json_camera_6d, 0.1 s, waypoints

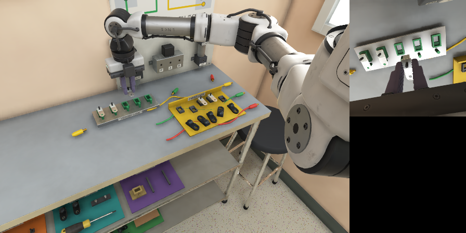R -159 -94 756, -2 72 69, 87 -32 37, 17. Base. Camera 561, 3 -72 -69
{"arm": {"position": [-0.159, -0.094, 0.756], "rotation": [-0.487, -0.612, 0.623, 0.873, -0.322, 0.366], "gripper": 0.017}, "base": [0.000, 0.000, 0.000]}

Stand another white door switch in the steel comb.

{"arm": {"position": [-0.173, -0.087, 0.765], "rotation": [-0.482, -0.620, 0.620, 0.876, -0.314, 0.367], "gripper": 0.000}, "base": [0.000, 0.000, 0.000]}
